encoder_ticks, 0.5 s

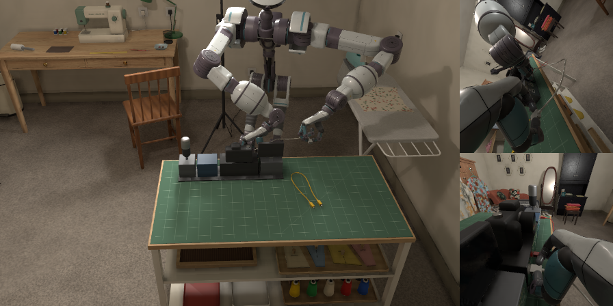R joints 113 5 -120 92 -123 96 7, 732 59 37, 50 7 -87, 14 -99 1, 5, tips 23 40 134, 27 73 136, 9 56 78. L joints 103 83 -102 121 81 -22 -44, 607 340 99, 47 7 -88, -30 95 -8, 6, tips 24 -39 133, 27 -74 135, 9 -56 78. Torso joints 469. Base. Camera 2454 408 1319, -79 -21 -58, -25 97 -1
3330,2104,677,3096,650,3142,2130,5,23,40,134,27,73,136,9,56,78,3216,2998,886,3429,2967,1801,1548,6,24,-39,133,27,-74,135,9,-56,78,469,0,0,2048

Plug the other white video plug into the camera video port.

3331,2109,677,3104,648,3140,2134,0,30,66,119,33,48,120,9,56,78,3217,2997,886,3430,2966,1800,1549,0,25,-50,129,29,-62,128,9,-56,78,469,0,0,2048
